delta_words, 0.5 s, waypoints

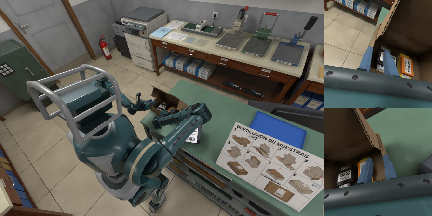R 13 832 641, 54 47 70, 73 15 -67, 25. L -159 835 771, 53 47 71, 84 -15 -53, 25. Base. Camera 1786, -8 76 64, 100 10 0

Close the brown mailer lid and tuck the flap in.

R right 27 up 40 near 63 tipnear 2 tipleft 2 L left 73 up 33 away 25 tipnear 3 cw 4 tipleft 1 B500500500
